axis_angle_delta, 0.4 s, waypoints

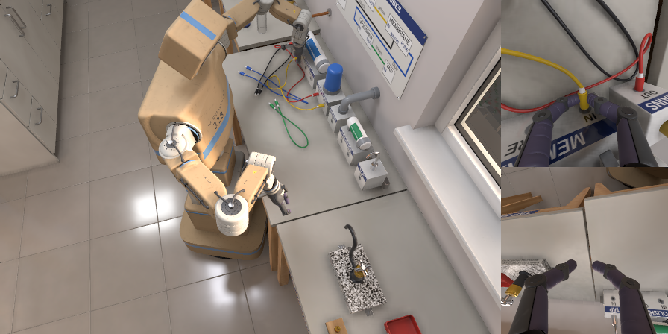R 386 -275 129, 38 1 -92, -24 97 -9, 23, tips 0 -20 146, 0 20 147. L 332 626 51, -6 35 -94, -31 89 35, 7, tips 0 10 144, 0 -13 145. Base. Camera 415 -836 1328, -14 51 -85, 98 17 -6

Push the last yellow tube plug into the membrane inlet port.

right position: 0.0 0.0 0.0; rotation: -0.66 -0.43 -0.61 0.7; gripper: 2.4; index: 0.0 0.0 0.0
left position: 1.4 0.2 0.2; rotation: -0.64 0.06 -0.76 0.3; gripper: 0.0; thumb: 0.0 -3.1 -2.1; index: 0.0 4.6 -3.4
base: 0.0 0.0 0.0
